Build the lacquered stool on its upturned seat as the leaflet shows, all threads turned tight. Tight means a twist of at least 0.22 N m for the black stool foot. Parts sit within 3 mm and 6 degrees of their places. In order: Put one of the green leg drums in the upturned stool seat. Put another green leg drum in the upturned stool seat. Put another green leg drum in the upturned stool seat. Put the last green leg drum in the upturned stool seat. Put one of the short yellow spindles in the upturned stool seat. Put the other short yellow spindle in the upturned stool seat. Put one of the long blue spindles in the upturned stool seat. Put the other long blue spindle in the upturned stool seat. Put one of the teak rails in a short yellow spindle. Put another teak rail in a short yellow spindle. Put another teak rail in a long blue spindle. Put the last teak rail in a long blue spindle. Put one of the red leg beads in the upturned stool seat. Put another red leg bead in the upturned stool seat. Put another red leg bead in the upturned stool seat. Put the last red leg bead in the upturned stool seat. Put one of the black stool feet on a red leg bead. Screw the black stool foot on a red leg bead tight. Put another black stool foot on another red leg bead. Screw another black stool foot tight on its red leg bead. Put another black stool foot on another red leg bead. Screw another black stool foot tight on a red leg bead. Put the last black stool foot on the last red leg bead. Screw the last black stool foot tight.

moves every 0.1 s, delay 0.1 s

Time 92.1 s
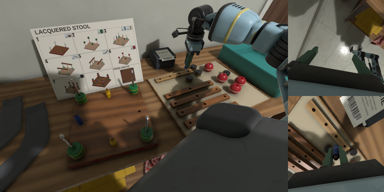C547 R552594388500600501510499599019e602541328 L366579179500600500579500562110e402556119 E461547

R461503459499504500500
R461503459499504500500
R462503460499504501500
R461503459500504501500
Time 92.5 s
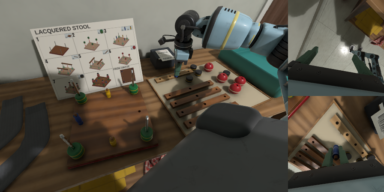C547 R536595371500600501516499599019e600541329 L366579179500600500579500562110e402556119 E461547

R461503459500504500500
R462503460499504500500e480498510
R462503460499504500500e476497511
R462502460500504500500e474499511
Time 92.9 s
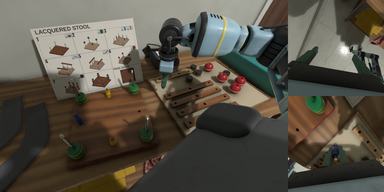C547 R521596356500600501521499598019e595541332 L366579179500600500579500562110e402556119 E461547

R463503461500504500500e471500511
R467503465499503501500
R472502470499502501500
R479501478500502500500
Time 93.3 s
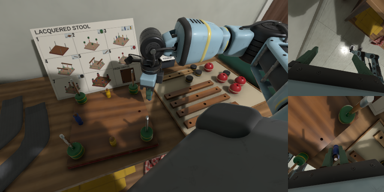C547 R505597339500600501527500596019e582541337 L366579179500600500579500562110e402556119 E461547

R486501485
R493500493
R498500498
hold
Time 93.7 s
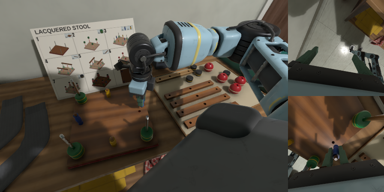C547 R498597332500600501528499596019e575541338 L366579179500600500579500562110e402556119 E461547

hold
hold
R495505497500500501500
R491510494
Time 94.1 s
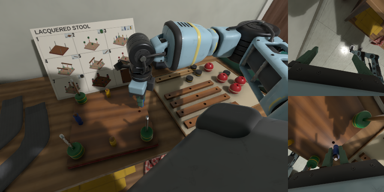C547 R498598332500600501528500596019e575541338 L366579179500600500579500562110e402556119 E461547

R494512495
R498512499
R500511500
R500510500
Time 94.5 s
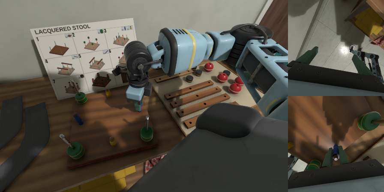C547 R496603331499600500528500596019e573544339 L366579179500600500579500562110e402556119 E461547

R500506500
hold
hold
R500501500500500500515
hold
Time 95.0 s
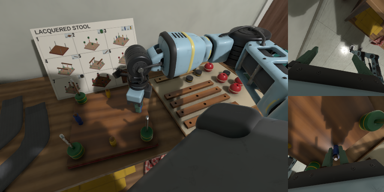C547 R496605331499600501528500596019e573545339 L366579179500600500579500562110e402556119 E461547

hold
hold
hold
hold
R500489500
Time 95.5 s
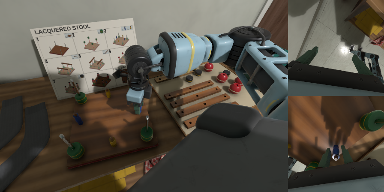C547 R496605331499600501528500596034e573545339 L366579179500600500579500562110e402556119 E461547

R501476500e502487500
R504465503500499500500e504482499
R511461506500498500510
R524469513500494500500
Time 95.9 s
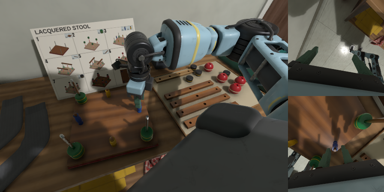C547 R498592332499600501527500596037e576539338 L366580179500600500579500562110e402556119 E461547

R536484520499489500500
R542497524499486500500
R544506525500485499500
R544510525500484499500
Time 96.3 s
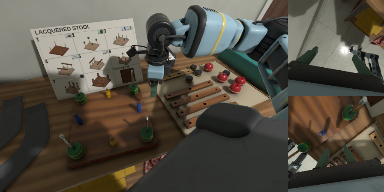C547 R512588340498600500511500599044e588539335 L366580179500600500579500562110e402556119 E461547

R543510524500484500500
R543510524501484500500
R544511525501484499500
R543511524500485499500
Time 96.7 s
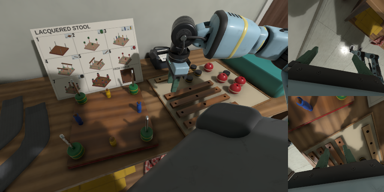C547 R534593352499600500484500599044e607542325 L366580179500600500579500562110e402556119 E461547

R541510524500485500500
R536508520500487500500
R530507517500491500500
R522505513500494500500
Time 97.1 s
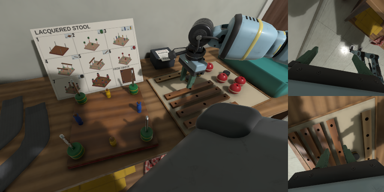C547 R549597360499600500467500594044e614542319 L366579179500600500579500562110e402556119 E461547

R515504508500496499500
R508502504
R503501501501500500500
R500500500
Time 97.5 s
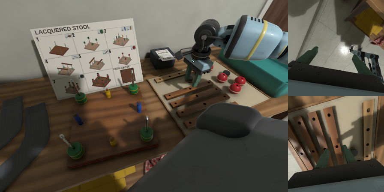C547 R554598363500600500463499593044e617542316 L366580179500600500579500562110e402556119 E461547

R499500500500500500500
hold
R500500500
hold
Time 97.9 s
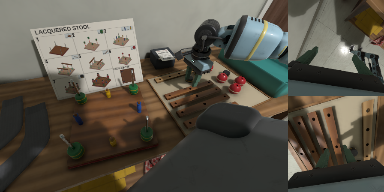C547 R554598363500600500463500593044e617542316 L366580179500600500579500562110e402556119 E461547

hold
R500511500
R500522500
R500526500
R500524501
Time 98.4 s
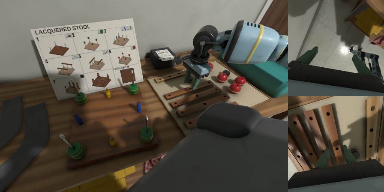C547 R554604363500600500463500593044e616543316 L366580179500600500579500562110e402556119 E461547

R500519500
R500513500
R500507500
hold
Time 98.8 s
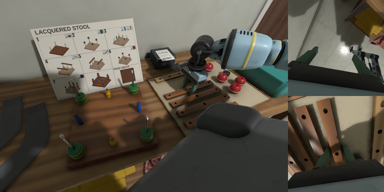C547 R554612363500600500463499593044e616544317 L366580179500600500579500562110e402556119 E461547

hold
R500500500500500500460
R500500500500500500460
R500500500500500500460
R500500500500500500472
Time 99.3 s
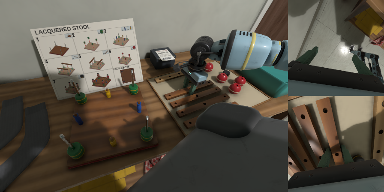C547 R554612363500600500463499593028e616544317 L366580179500600500579500562110e402556119 E461547

hold
hold
R500487500
R499473500
R496459500
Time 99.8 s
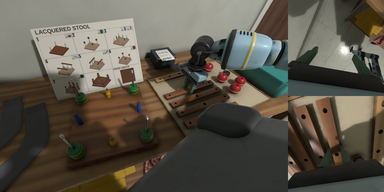C547 R554610363500600500463500593027e616544317 L366580179500600500579500562110e402556119 E461547

R492450500
R484449499500501500500
R476452498e483490515 Le500500499
R465459498
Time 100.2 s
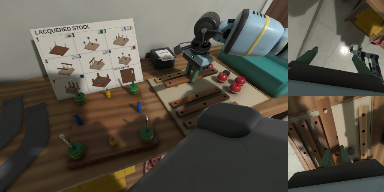C547 R549588363499600501464499593027e613541320 L366579179500600500579500562110e402556119 E461547

R456464498500502500500
R450475497
R448483498500502500500
R446486498500502500500
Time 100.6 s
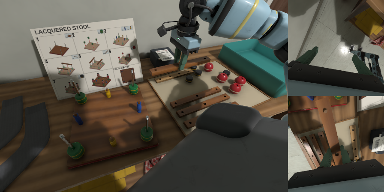C547 R530574362499600500466499594027e596536331 L366579179500600500579500562110e402556119 E461547

R445490497500503500500
R445493497500503500500e453490516
R445495497500502500500e452489511 Le499501502
R444496497501502501500
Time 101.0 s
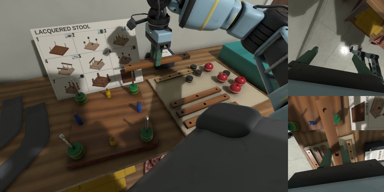C547 R509571361500600500469500595027e581534337 L366580179500600500579500562110e402556119 E461547

R444498497500502501500
R445498497500502501500
R445500497500503500500
R445500497501503500500
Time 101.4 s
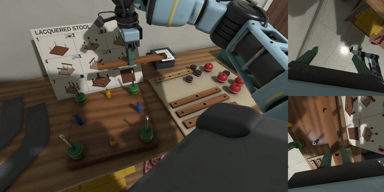C547 R482569360500600499473500596027e552531339 L366580179500600500579500562110e402557119 E461547

R445500497501502500500
R451501497
R460503498501501501500
R471505499
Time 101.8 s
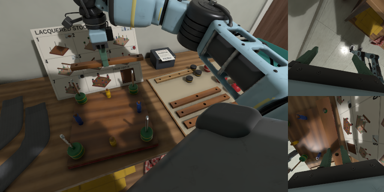C547 R462570359500600500475500597027e534530336 L366580179500600500579500562110e402557119 E461547

R482507500500501500500
R491505500
hold
hold
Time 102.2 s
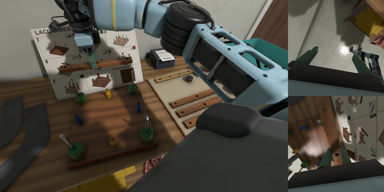C547 R453572358500600500477500597027e525530332 L366580179500600500579500562110e402557119 E461547

hold
hold
hold
R506501492
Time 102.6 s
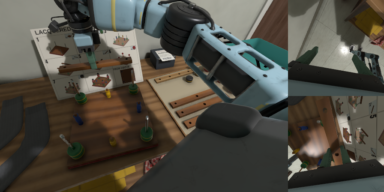C547 R453572358500600500477500597027e525530332 L366580179500600500579500562110e402557119 E461547

R511502485
R513505483
R511507485
R506509491
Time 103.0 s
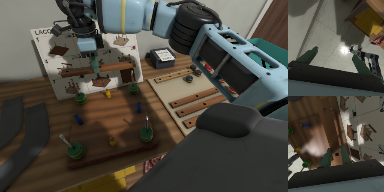C547 R457574353500600500477499597027e531531335 L366580179500600500579500562110e402557119 E461547

R502510497
R501511500
R500510500
R500506500
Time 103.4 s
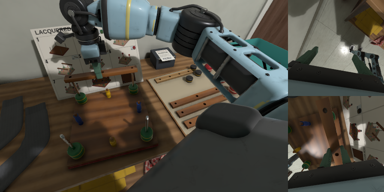C547 R458579351500600500477500597027e533534336 L366580179500600500579500562110e402557119 E461547

hold
hold
R500510500e501501500
R500522500
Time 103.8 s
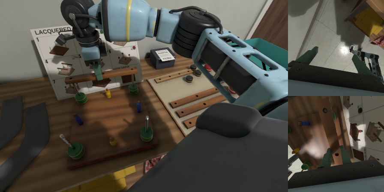C547 R458580351500600500477500597027e534535336 L366580179500600500579500562110e402557119 E461547

R500529501
R500530500
R500523500
R500517500
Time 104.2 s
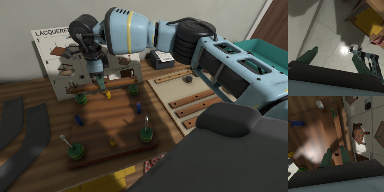C547 R458594352500600500477500597027e534541337 L365581179500600500579500562110e402557119 E461547

R500513500
R500510500
R500509500
R500508500
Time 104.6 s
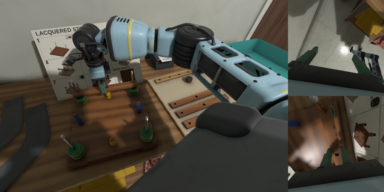C547 R458599352500600500477500597027e534544337 L365581179500600500579500562110e402557119 E461547

hold
R500501500
hold
hold
R500501500500500500515
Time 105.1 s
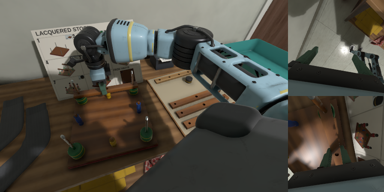C547 R458600352500600500477500597027e534544337 L365581179500600500579500562110e402557119 E461547

hold
hold
hold
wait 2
R500488500
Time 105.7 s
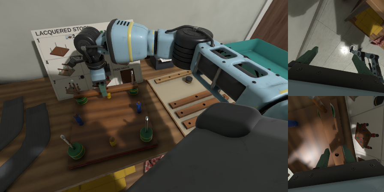C547 R458600352500600500477500597042e534544337 L365581179500600500579500562110e402557119 E461547

R501476500
R506463500
R513457500
R524458500500499500500
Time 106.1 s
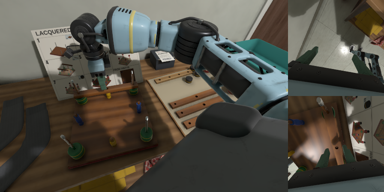C547 R460588352500600500477500597042e535540337 L365581179500600500579500562110e403557119 E461547

R535466501
R544477501500498500500
R549486501
R552494501499498499500
